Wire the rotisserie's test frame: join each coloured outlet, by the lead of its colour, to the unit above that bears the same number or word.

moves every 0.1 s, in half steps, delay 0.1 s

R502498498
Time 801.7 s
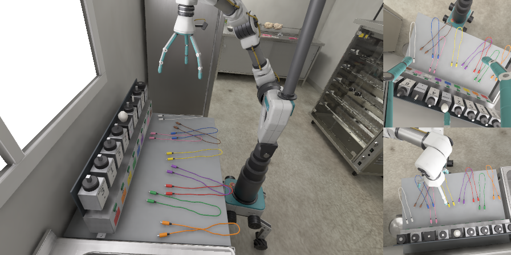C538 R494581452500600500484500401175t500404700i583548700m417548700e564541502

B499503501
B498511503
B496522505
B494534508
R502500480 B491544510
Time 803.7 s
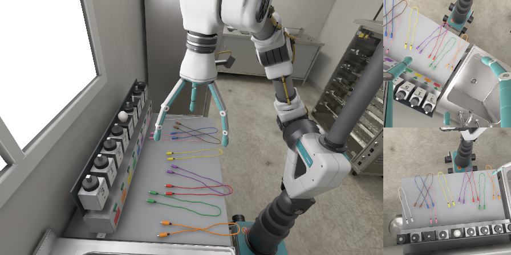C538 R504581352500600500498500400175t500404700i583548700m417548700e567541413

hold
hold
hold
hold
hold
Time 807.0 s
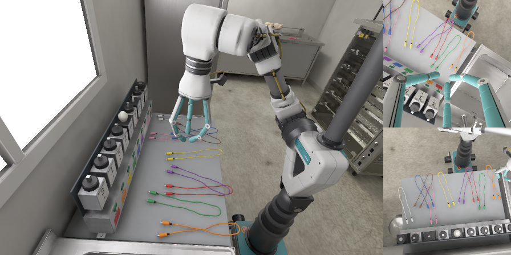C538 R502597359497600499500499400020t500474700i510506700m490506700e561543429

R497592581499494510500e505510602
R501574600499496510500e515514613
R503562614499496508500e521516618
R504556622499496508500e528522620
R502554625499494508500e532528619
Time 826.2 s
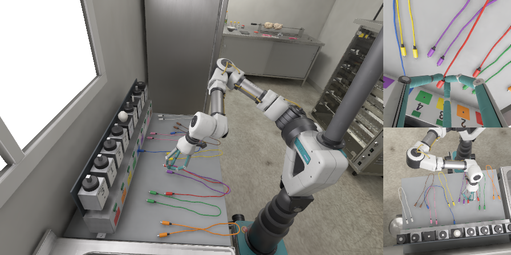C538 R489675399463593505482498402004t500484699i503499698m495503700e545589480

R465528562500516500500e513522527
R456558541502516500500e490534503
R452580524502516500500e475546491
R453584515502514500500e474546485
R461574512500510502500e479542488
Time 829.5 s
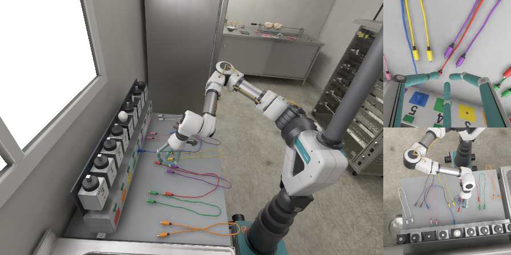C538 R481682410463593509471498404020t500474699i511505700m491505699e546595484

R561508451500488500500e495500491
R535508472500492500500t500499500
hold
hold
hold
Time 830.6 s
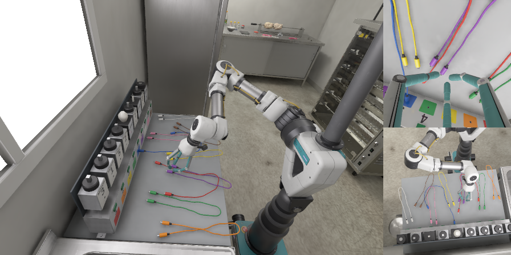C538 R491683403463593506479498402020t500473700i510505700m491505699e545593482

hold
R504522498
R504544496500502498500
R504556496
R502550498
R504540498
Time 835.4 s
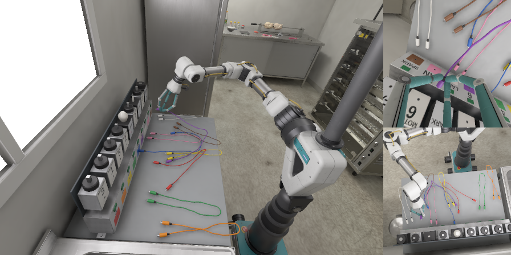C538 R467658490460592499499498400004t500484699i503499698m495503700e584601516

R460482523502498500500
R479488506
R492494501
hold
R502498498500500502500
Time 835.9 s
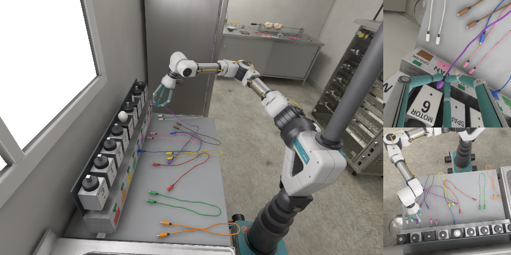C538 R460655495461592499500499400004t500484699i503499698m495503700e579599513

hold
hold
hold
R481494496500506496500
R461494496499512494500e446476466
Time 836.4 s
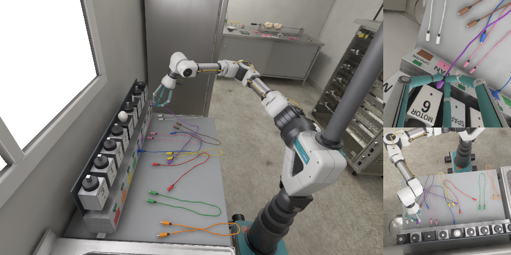C538 R460655495460592499500499400004t500484699i503499698m495503700e579599514

R451494495501512494500e439478461
R457494497
R474494499
R482496500
R484498500
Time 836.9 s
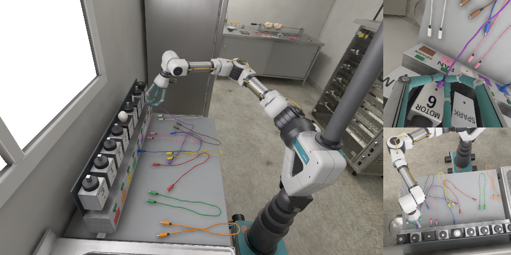C538 R451655495463593501494499400004t500484699i503499698m495503700e570596507

R484496498
R486496498
R488496497
Rt500507498i490497496m512492494
Rt500508498i488496496m513491494
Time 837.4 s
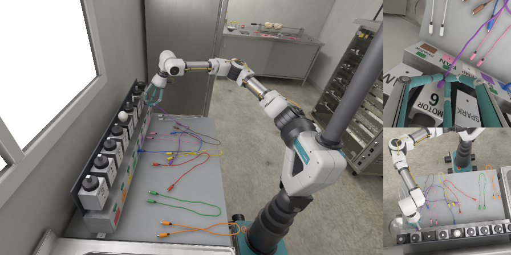C538 R448655495464593501494499400004t500483699i504499698m496503700e567595505

Rt500509497i487496495m515491493
hold
hold
R495496494t500510497i485495494m516490492
R493496495
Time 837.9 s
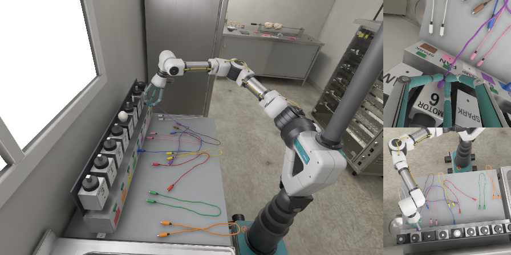C538 R448655495464593502493499400003t500484698i504499698m497503700e566595505

R487496493
R483494490
R483494490
hold
R491496493
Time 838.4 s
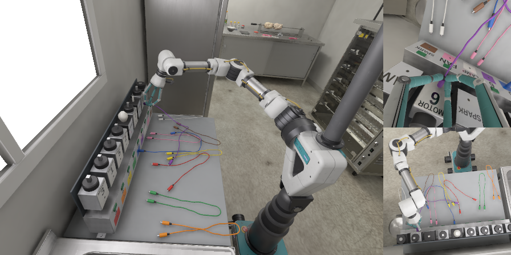C538 R447655495464593502493499400003t500484698i504499698m497503700e565595503

R502496496i485495494
R504494496
Rm516490492
hold
hold
R506496495m515490492
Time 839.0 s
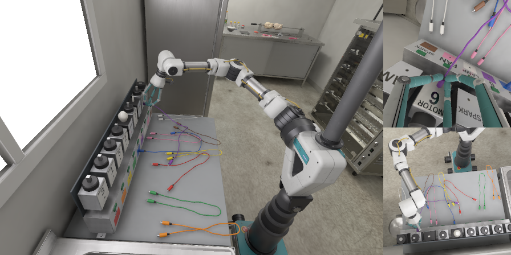C538 R447655495464593502493499400003t500484698i504498698m497503700e565595504

R510496497
R512496497i486496495m515491493
Rt500506499i491498497m511493495
Rt500507498i490497496m512493494
Rt500508497i488496495m514492493
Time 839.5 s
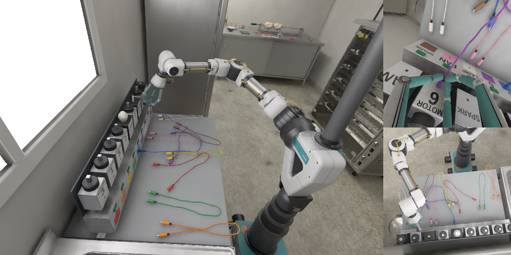C538 R447655495463593501494499400003t500484699i503499698m496503700e566596505

Rt500510497i487496495m516491493
Rt500496500i503505501m497501500
hold
Rt500497499m497501499
Rt500495500i504504500m497502499
Rt500493501i504502500
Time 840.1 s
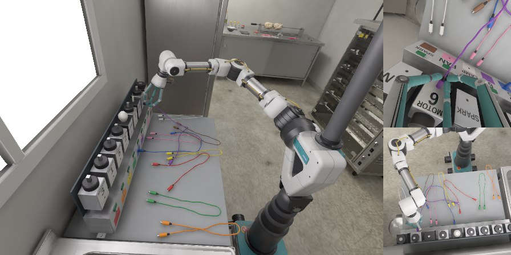C538 R448655495463593501494499400010t500480698i506503699m493504700e567596505

R502496498
Rt500497501
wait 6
R504494498
hold
hold
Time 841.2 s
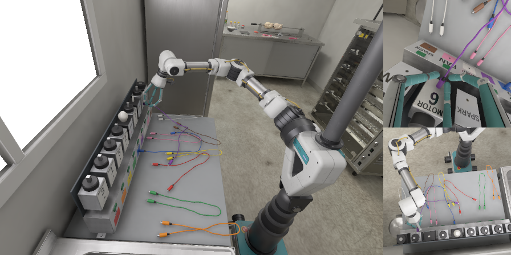C538 R448655495463593501494499400019t500473699i510505699m491506699e567596505

hold
hold
R507486495
R517476494
R535464492498504500500e523486511
R557466490498510500500
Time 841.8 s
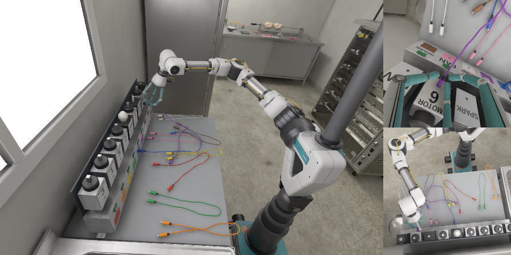C538 R449653495463593501494499400019t500473699i510505699m491506699e567595505

R581492487500518500500
R597524483500526500500
R606552480500532500500
R608562478500534500500
R610566477500536500500
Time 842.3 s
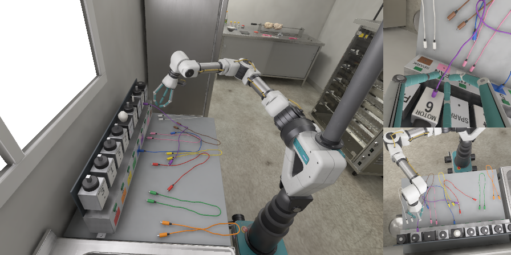C538 R465654493463593507479499402019t500473699i510505699m491506699e580597514

R610568477500536498500e566544533
R608568478498536498500e561540527
R602562478498534500500e557538522
R585550482500528500500
R563538485500520498500
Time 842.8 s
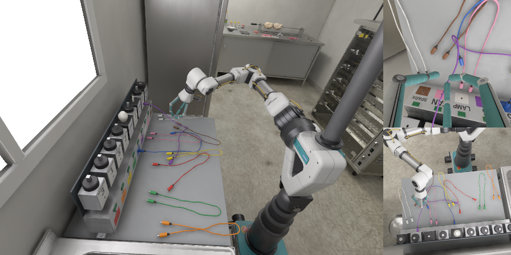C538 R489669489466593516454498411019t500473699i510505699m491506699e595607521

R535520490
hold
R506498497500502500500
hold
hold
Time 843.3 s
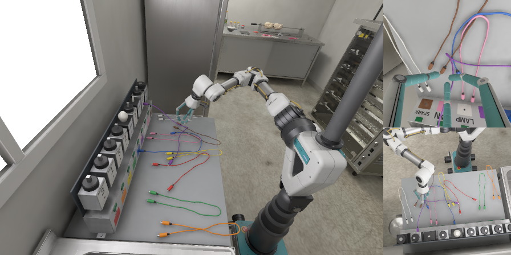C538 R497674488468593519446499416019t500473699i510505699m491506699e599610522

R522510498
R536524498500498500500
R528542503
R503554510
R481560512
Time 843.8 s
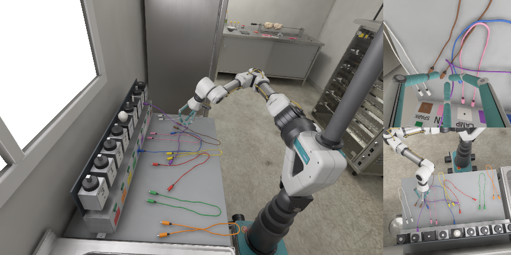C538 R501678488468593519446498416019t500473699i510505699m491506699e602613523

R472560515
R470552516
R469546512
R474536505
R480526498
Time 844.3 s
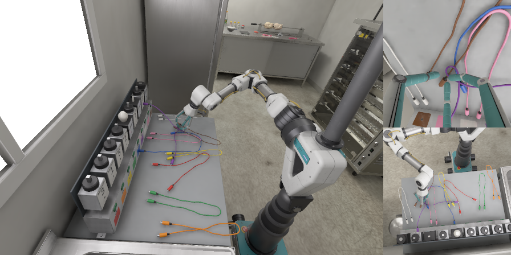C538 R496691492468593519446499416019t500473699i510505699m491506699e598614523

R483514494
R487512493m500500501
hold
R498504496i502503502
Ri502504502
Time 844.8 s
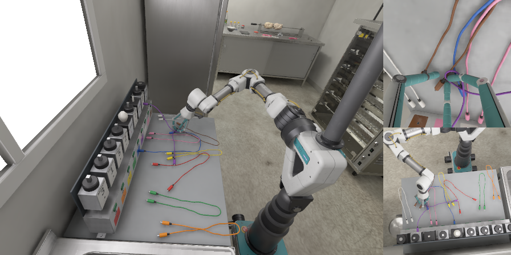C538 R492695491468593519446499416018t500473699i507503698m490506700e594614522

Rt500501501i503506502
R500502498i504507502m500500499
Rt500502501i505507502
hold
Ri506502502
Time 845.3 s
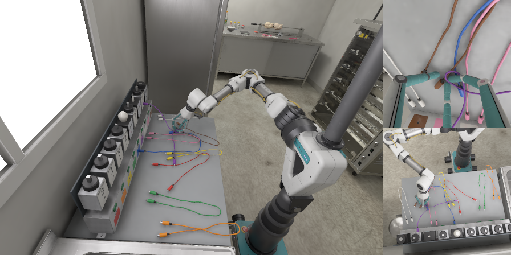C538 R492695491468593519446499416019t500474700i507507698m490506699e594614521

hold
hold
hold
R498502498
R494500499
R488502499
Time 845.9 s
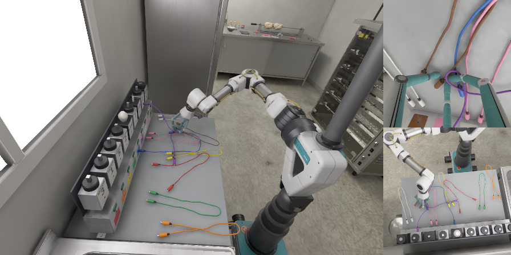C538 R491694491468593519446499416018t500474700i508506698m491506699e594614521

R488504501t500498498i500499501
R492504501t500498499i499498501
Rt500498499i499497501
hold
Rt500499501i504500502
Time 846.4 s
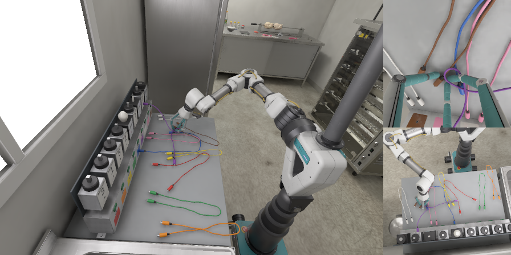C538 R489695491468593519446499416016t500473699i505503698m491506699e592613521

Rt500502501i507503502
Rt500501501i500501502m502499501
Rt500504500i498499501m504498500
R504504498t500505500i498499501m504497500
R506504499i497498501m505497500
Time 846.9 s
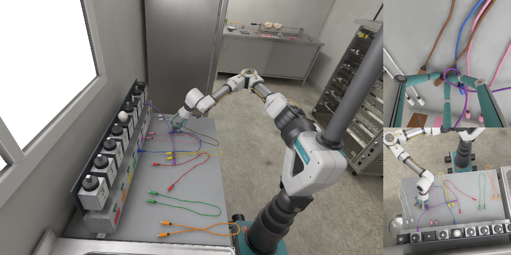C538 R489695491468593519446499416012t500475699i504502699m493504700e592613521

Rt500505500i497498501m505497500
Rt500505500i496498500m506497499
Rt500505500i496498500m508496499
Rt500502500i497498499m506497498
R504504498t500506498i491495496m512494495
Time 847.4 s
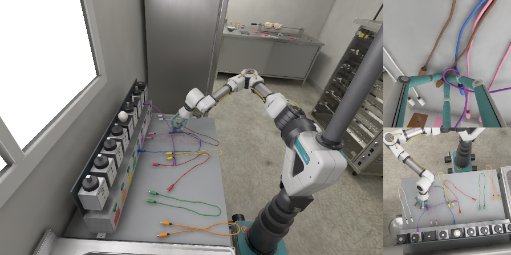C538 R489695492467593519446499416006t500481700i502501700m493503702e593613521

Rt500511496i486492493m518491491
Rt500512496i484492493m520490491
hold
R506488497
R510470497
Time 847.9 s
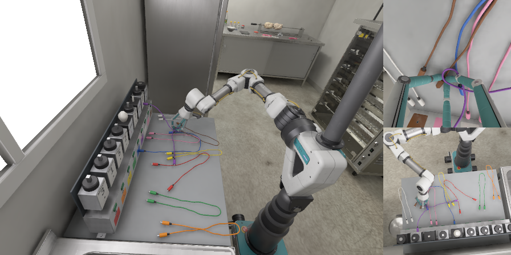C538 R489695492467593519446499416004t500483698i501499699m494502701e593613521

R512450499
R514440498t500506499i489496496m514493494
R512450497
R508472497
hold
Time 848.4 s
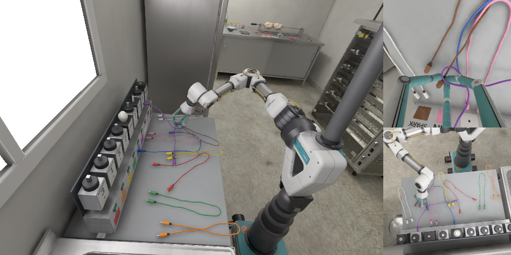C538 R491686492467593519446498416004t500483699i502499700m494503701e595613522

hold
R502494498500498500500
R497478494500494500500
R491458491500486500500
R480430484500476502500
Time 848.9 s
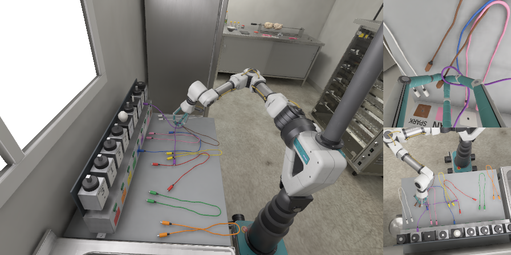C538 R491684491467593518448498414004t500483699i502499700m494503701e596612522

R469408475500466502500
R450398465500460502500
R435404455502456502500e453454479
R421412446502456502500
R415422443502456502500
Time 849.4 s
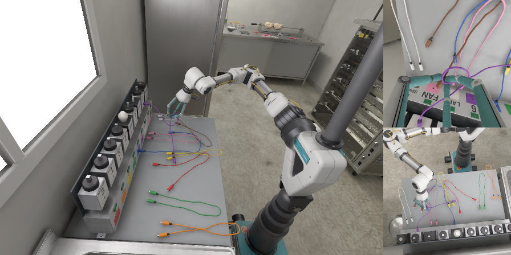C538 R481665484463592509473498404004t500483699i502499700m494503701e591607520

R413440443500460504500
R414460451500466504500
R428480466500478502500
R445490480500488502500
R471496491
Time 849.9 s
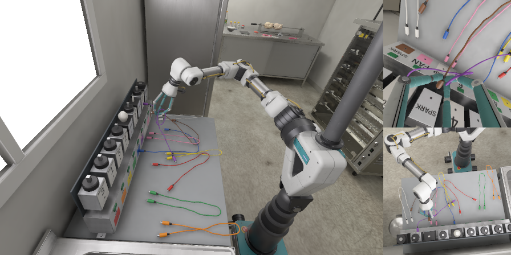C538 R462655473461592499499498400004t500483699i502499700m494503701e576598512

R490498497500498502500e493496495
R500498498
hold
hold
hold
R482496498500508496500t500508498i487495494m516492493
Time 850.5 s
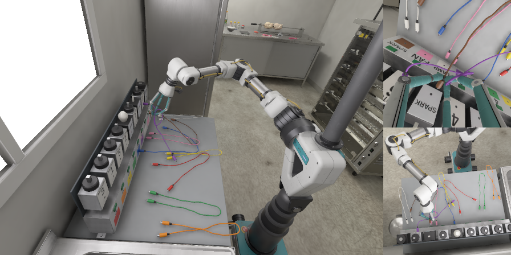C538 R459655473460592498500498400004t500483699i502499700m494503701e573597510

R460496499499514492500i486494494m517491493
R451496495501514492500
R457498495t500508497
R472494497m517491492
R482496500
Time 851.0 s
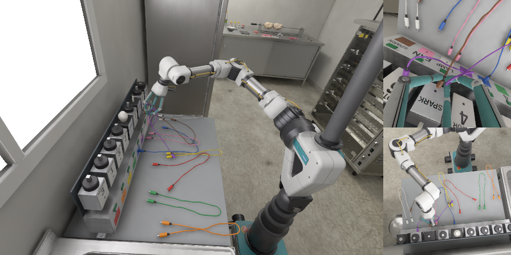C538 R452655473464593501493499400004t500483699i502499700m495503701e565595504

R484496500
R486496498
R486496498
R483496496
R477496497t500509498i485494493
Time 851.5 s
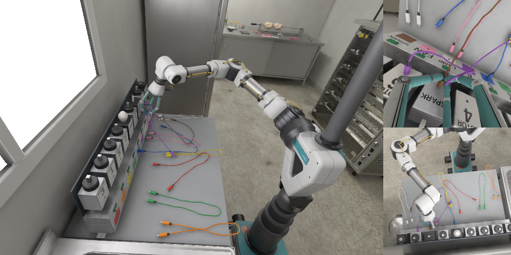C538 R448655473464593501493499400004t500483698i502498700m495503701e562595501

R473496495t500511497i483493492m519490491
R477496495t500512496i480492491m520489490
R487498495t500513496m517488491e495494493
R500498498e507500505
R512498499e513500513
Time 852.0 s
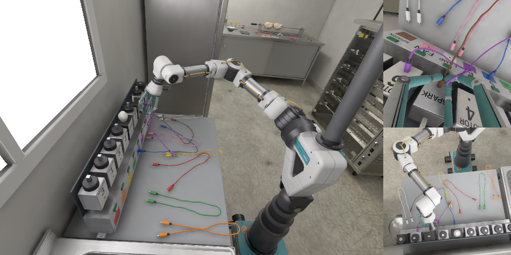C538 R446655473465594502492499400003t500483698i503497699m500504699e559594499

R512498499
R512498499
Rt500509498i486496494m510488494
Rt500507498i489497495m508489495
R506496499t500509498i487496495m510488494
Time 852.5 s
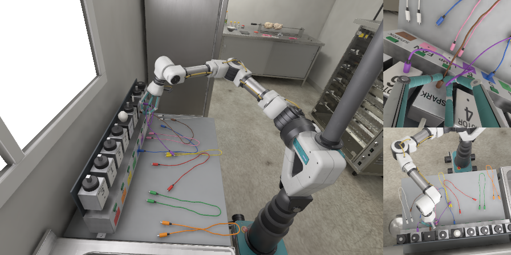C538 R447655473464593501493499400005t500482699i500497699m501506700e561594500

Rt500495500i509505503m494497499
hold
Rt500497499i509505503m494498499
Rt500495500i505505502m495501501
Ri502503499
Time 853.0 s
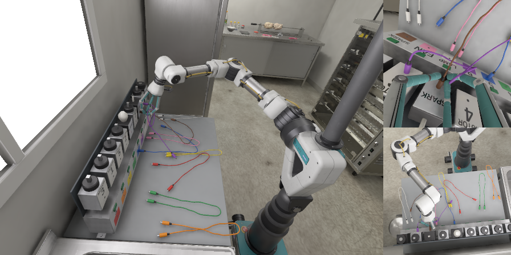C538 R447655473464593501493499400012t500478698i509501702m495503699e562594501

Rt500497501i502504499
Ri501503499
Ri499501499m499500500
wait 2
Ri499500499
R506492497
R509482495
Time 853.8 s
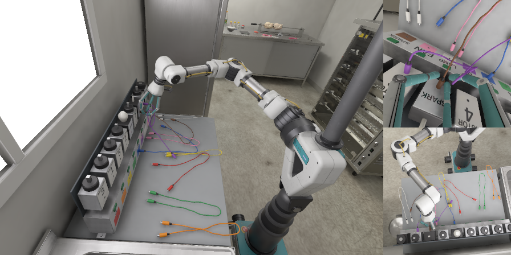C538 R447655473464593501493499400019t500474699i510505700m491505700e562594501

R521466492500498498500
R537450486500496496500
R554446476501492488500
R566454464500488480500
R573466453501484472500e494472485
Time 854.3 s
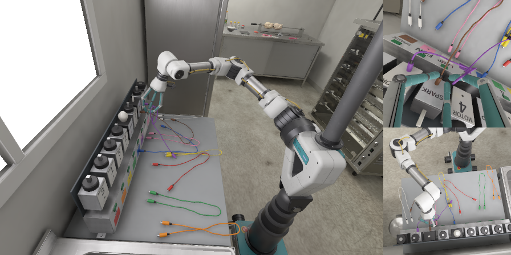C538 R453649471466594501495499400019t500474699i509505700m491505700e564591502

R576476445502480468500
R576480441502478466500
R576484443502478466500
R565486450501482470500
R552488462501486476500
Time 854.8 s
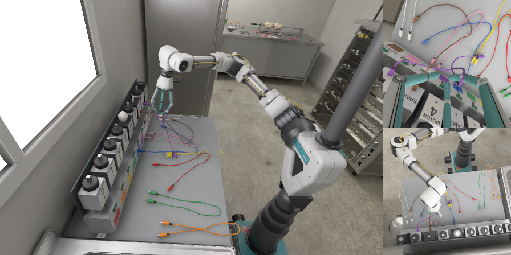C538 R470644460488599499509500400019t500474699i509505699m491505700e562586498

R533490472500492484500
hold
R507496493500498496500
R504498498
hold
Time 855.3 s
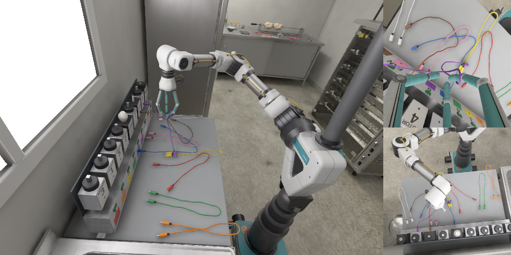C538 R478642455500600499516499401019t500474699i509505699m491505700e560584495

hold
R500488500500500502500e504494500
R494476501499500506500
R488454503499500510500
R483440506498500514500
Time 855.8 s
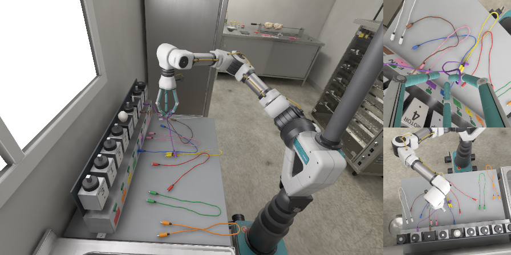C538 R477640455499600498516498401019t500474699i509505699m491505700e561583495

R477430509498502518500
R477426509498502518500
R477424509498500518500e510482497
R477428507498500518500e507480495
R482442504498500514500
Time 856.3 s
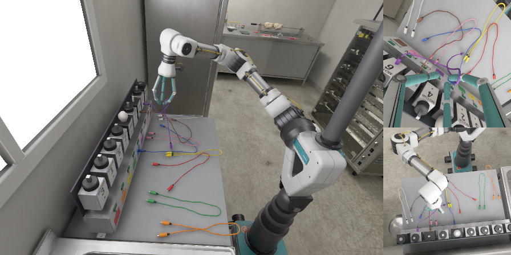C538 R471625458486599496516498401019t500474699i509505699m491505700e563580495

R488458503499500510500
R494474501499500506500
hold
hold
hold
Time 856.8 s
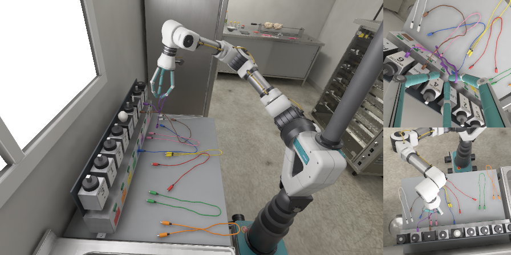C538 R468619458480598495516498401019t500474699i509505699m491505700e564577494

hold
hold
hold
hold
hold
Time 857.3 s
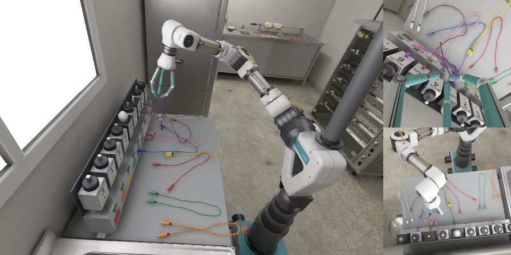C538 R468619458480598495516498401019t500474699i509505699m491505700e564577494

hold
hold
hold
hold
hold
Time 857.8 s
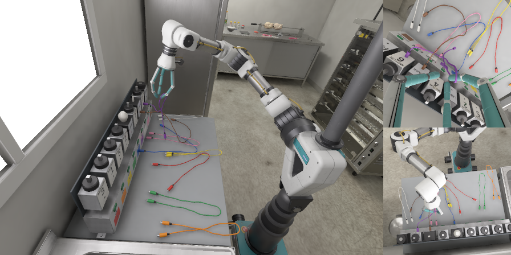C538 R468619458480598495516498401019t500474699i509505699m491505700e564577494

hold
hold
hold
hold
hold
